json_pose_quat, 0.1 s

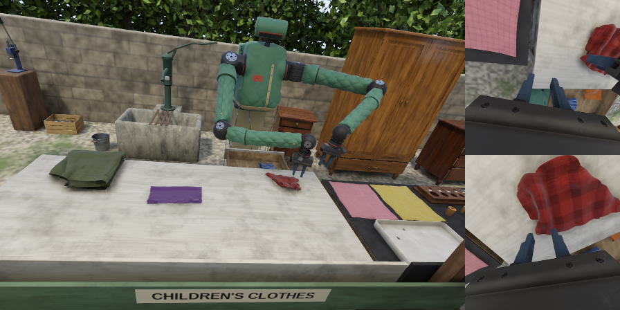R 742 162 854, 0 -1 -100, -35 -94 1, 34. L 703 322 905, 7 -20 -98, -10 -98 20, 33. Base. Camera 1838 -406 1565, -86 14 -48, 9 99 12
{"right": {"position": [0.742, 0.162, 0.854], "rotation": [0.003, 0.984, -0.177, 0.002], "gripper": 0.034}, "left": {"position": [0.703, 0.322, 0.905], "rotation": [0.100, 0.993, -0.045, 0.038], "gripper": 0.033}, "base": [0.000, 0.000, 0.000]}

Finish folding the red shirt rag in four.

{"right": {"position": [0.742, 0.163, 0.841], "rotation": [0.004, 0.974, -0.228, 0.001], "gripper": 0.031}}
